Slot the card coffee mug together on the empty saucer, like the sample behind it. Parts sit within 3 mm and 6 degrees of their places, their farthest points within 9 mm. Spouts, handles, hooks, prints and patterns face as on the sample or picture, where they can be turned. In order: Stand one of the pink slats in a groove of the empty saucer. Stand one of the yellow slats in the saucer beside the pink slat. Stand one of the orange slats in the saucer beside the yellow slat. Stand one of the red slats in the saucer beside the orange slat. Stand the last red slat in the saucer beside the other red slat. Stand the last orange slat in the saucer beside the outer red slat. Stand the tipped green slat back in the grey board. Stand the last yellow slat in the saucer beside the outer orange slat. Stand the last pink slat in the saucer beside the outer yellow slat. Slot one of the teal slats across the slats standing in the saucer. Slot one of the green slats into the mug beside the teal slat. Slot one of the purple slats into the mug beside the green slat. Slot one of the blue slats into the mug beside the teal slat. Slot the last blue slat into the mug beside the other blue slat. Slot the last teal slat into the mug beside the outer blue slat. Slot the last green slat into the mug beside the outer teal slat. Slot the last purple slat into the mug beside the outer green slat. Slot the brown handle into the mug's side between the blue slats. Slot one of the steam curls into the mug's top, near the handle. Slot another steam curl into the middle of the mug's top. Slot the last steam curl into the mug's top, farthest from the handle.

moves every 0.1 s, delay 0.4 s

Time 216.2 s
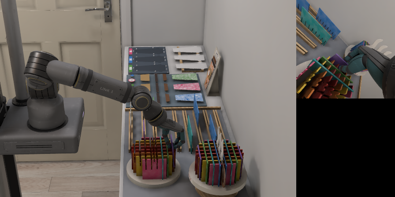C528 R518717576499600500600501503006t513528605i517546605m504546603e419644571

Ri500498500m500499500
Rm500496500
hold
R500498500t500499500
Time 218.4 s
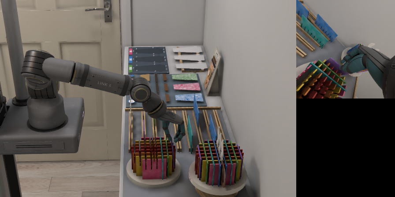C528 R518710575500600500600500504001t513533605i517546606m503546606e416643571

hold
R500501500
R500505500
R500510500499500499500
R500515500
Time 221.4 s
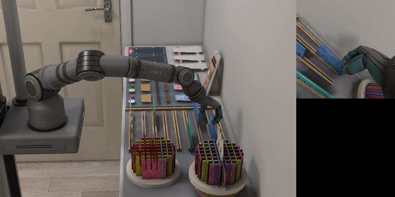C528 R555718616500600500600500503012t513527604i518552606m503551605e455653593

hold
hold
hold
R499499499
hold
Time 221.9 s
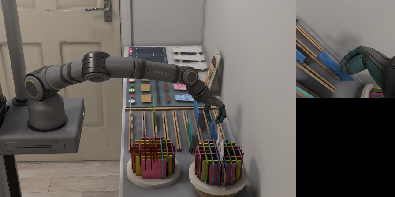C528 R557719618500600500600500503012t513527604i518552606m503551605e457654595

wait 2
R500508499
R500515499
R500522499
R499522500
R499516500
R499509500
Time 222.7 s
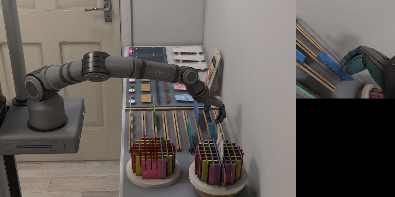C528 R557720618500600500600500503012t513527604i518552606m503551605e457655594

hold
hold
hold
hold
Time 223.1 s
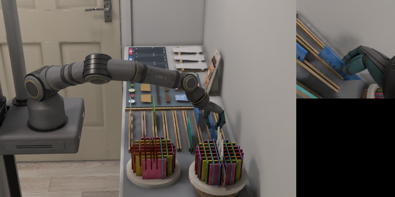C528 R557726618500600500600500503012t513527604i518552606m503551605e458656595

Rt501507500i500492499m500492499
hold
hold
hold
Rt500505498i500497499m501497499
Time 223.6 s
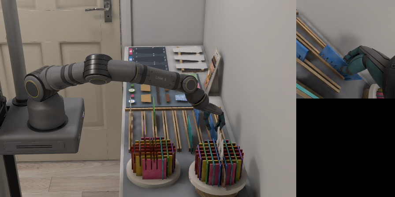C528 R557727618500600500600500503006t513530605i518548605m503548605e458656595

Rt500508497i499496498m501496498
Rt501510496i499494498m501495498
Rt501511495i499494497m501495497
Rt501513495i500493497m500494497
Rt501514495i500493497m500494496
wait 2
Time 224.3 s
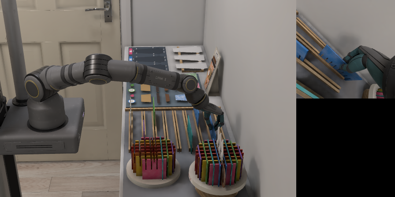C528 R557727618500600500600500503000t513533604i517544604m504544604e458656595

R500490500e498500496
R500480500e496496496
R497465497
R493455494
R482450485
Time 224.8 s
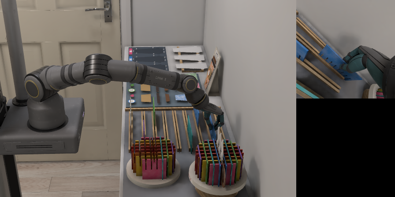C528 R557726618500600500600500503000t513533604i518544604m504544604e458656594

R470451477
R460456468
R454462463
R450470460e447474476
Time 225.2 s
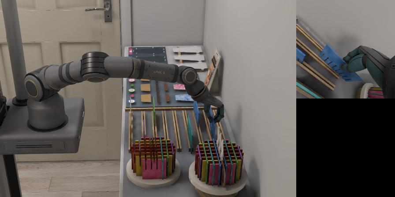C528 R555714616500600500600500503000t513533604i518544604m504544603e455652592

R448479458
R446488457
R445494456501499501500
R444498456
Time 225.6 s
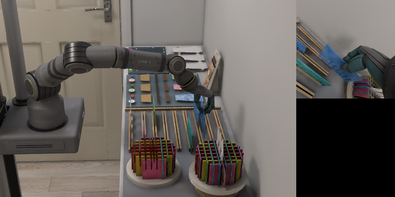C528 R540701604501600500600499503000t513533604i518544604m504544603e440641586

R444499455
R446500457e444502485
R449500460e448507487
R459500467
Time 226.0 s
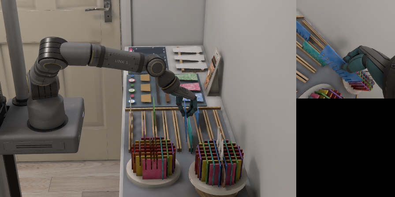C528 R523698590501600500600499503000t513533604i518544604m504544603e423636580

R469500475
R482500485
hold
hold
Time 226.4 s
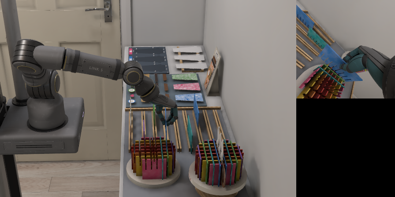C528 R509698579500600500600499504000t513533604i518544604m504544603e406637575

hold
R500500500
hold
hold
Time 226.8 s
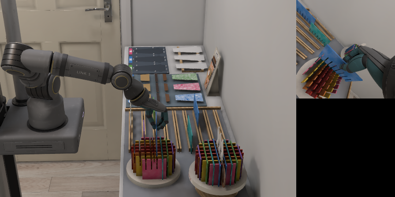C528 R504699575500600500600500504000t513533604i518544604m504544603e401638574

R500503500500498498500
R499505499501497496500
R499508499501496495500
R499509499502497496500
R499507500501497497500
R500505501
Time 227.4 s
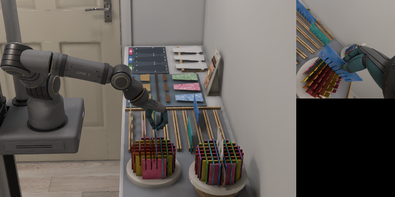C528 R504699575502600501600498505000t513533604i518544604m504544603e401639574

hold
R501500500500500500500
hold
hold
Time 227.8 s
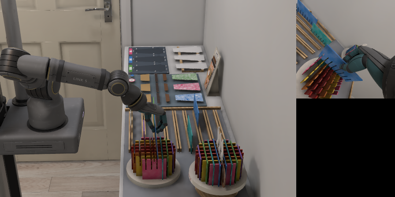C528 R504702575505600502599494508000t513533604i518544604m504544603e399642572

hold
hold
hold
R501501500
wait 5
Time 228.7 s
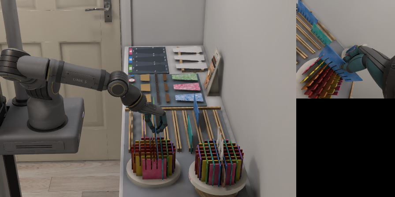C528 R504702575506600502599494508000t513533604i518544604m504544603e399642572

R500502501501500500500
R500506501
R500511501
R501516500
R501520500
R501523500
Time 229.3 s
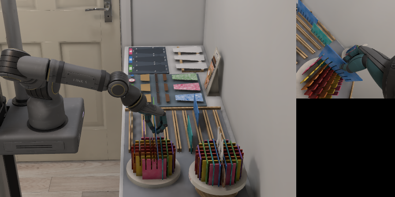C528 R504703575506600503599494508000t513533604i518544604m504544603e399642571

R500524500
R501522500500500502500
R501519500499500504500
R502515500499500506500
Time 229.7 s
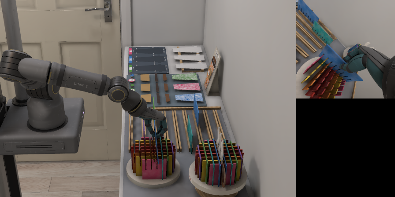C528 R504709575506600503599494508000t513533604i518544604m504544603e400643571

R503512500499500507500
hold
hold
hold
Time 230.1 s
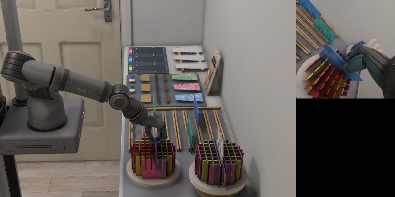C528 R504714575503600503600497508000t513533604i518544604m504544603e403643570

hold
hold
Rt499501500i500499500m499500500
Rt500501500i500499500m500499500
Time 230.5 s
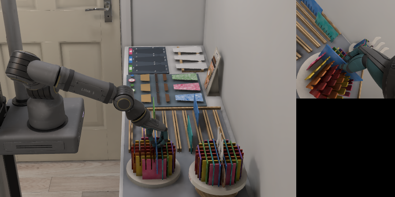C528 R505716575498600502600502508000t513533604i518544604m504544603e406643570

Rt500499500i500501500m500501500
R500499500t500499500i500501500m500501500
R500494500t500498500i500502500m500502500
R500487500t500498500i500503500m500503500
R500482500500501500500t500497500i500503500m501503500e495498501
R500482500500503499500i500503500m500503500
R501486499499504499500t500498500i500503500m500503501
R501491499498504498500m499503501
